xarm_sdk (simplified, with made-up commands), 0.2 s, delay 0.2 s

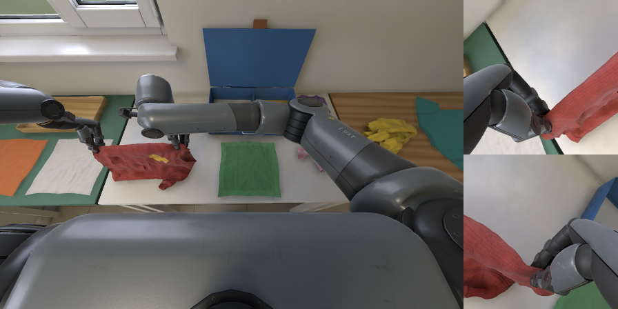R 396 192 151, -47 -1 -88, 88 1 -47, 0, tips 15 38 124, 24 52 125, 6 54 126, -13 48 121. L 384 469 153, -47 0 -88, -88 -1 47, 0, tips 16 -36 125, 24 -51 125, 6 -52 126, -13 -48 121. Base. Head 0 63. Camera 114 0 626, 45 0 -89, 0 -100 0
right.set_servo_cartesian([396.4, 192.3, 150.6, -152.2, 0.3, 90.7])
right.set_gripper_position(0)
right.move_thumb(15.2, 37.7, 124.4)
right.move_index(24.0, 52.4, 124.7)
right.move_middle(5.6, 53.5, 126.3)
right.move_ring(-12.6, 48.0, 121.0)
left.set_servo_cartesian([384.0, 468.6, 152.9, 152.2, 0.2, -89.5])
left.set_gripper_position(0)
left.move_thumb(15.8, -36.1, 124.7)
left.move_index(23.8, -51.3, 125.2)
left.move_middle(5.6, -52.3, 125.6)
left.move_ring(-12.6, -47.8, 121.3)
base.move(0.0, 0.0, 0.0)
head.move(-0.1, 63.0)

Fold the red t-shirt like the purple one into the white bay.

right.set_servo_cartesian([390.2, 192.5, 156.2, -150.0, 0.3, 90.7])
right.move_thumb(20.9, 72.9, 107.8)
right.move_index(22.0, 34.2, 116.0)
right.move_middle(5.6, 39.5, 119.0)
right.move_ring(-13.1, 47.9, 121.1)
left.set_servo_cartesian([378.7, 468.8, 157.4, 150.1, 0.1, -89.5])
left.move_thumb(21.2, -72.0, 108.0)
left.move_index(21.8, -29.7, 114.9)
left.move_middle(5.6, -41.3, 119.8)
left.move_ring(-13.1, -48.2, 120.9)
